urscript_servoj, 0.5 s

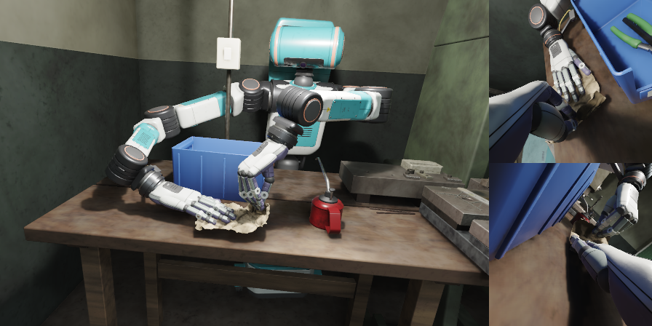R joints 70 63 -60 68 133 -73 -86, 590 -351 678, 7 31 -95, 25 91 32, 26, tips 56 104 74, 27 140 92, 5 149 97, -18 142 92, -39 120 81. L joints 107 -9 -90 49 101 -65 -31, 632 -211 774, 8 19 -98, -8 98 18, 0, tips 13 -47 121, 22 -56 121, 4 -56 122, -13 -51 119, -28 -53 107. Torso joints 170. Camera 1205 -301 1036, -95 9 -29, 7 100 5
servoj([1.2144, 1.1039, -1.0411, 1.1901, 2.3187, -1.2667, -1.5035]) # right
rq_move(184) # right
set_thumb([0.056, 0.104, 0.074]) # right
set_index([0.027, 0.140, 0.092]) # right
set_middle([0.005, 0.149, 0.097]) # right
set_ring([-0.018, 0.142, 0.092]) # right
set_little([-0.039, 0.120, 0.081]) # right
servoj([1.8677, -0.1632, -1.5778, 0.8528, 1.7547, -1.1354, -0.5409]) # left
rq_move(255) # left
set_thumb([0.013, -0.047, 0.121]) # left
set_index([0.022, -0.056, 0.121]) # left
set_middle([0.004, -0.056, 0.122]) # left
set_ring([-0.013, -0.051, 0.119]) # left
set_little([-0.028, -0.053, 0.107]) # left
set_torso([0.170])

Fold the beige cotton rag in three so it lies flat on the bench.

servoj([1.1982, 1.0941, -1.0393, 1.1750, 2.3184, -1.2618, -1.5229]) # right
set_index([0.027, 0.140, 0.093]) # right
set_little([-0.040, 0.120, 0.082]) # right
servoj([1.8661, -0.1659, -1.5776, 0.8464, 1.7552, -1.1358, -0.5448]) # left
rq_move(254) # left
set_thumb([0.019, -0.072, 0.107]) # left
set_index([0.020, -0.042, 0.117]) # left
set_middle([0.005, -0.050, 0.119]) # left
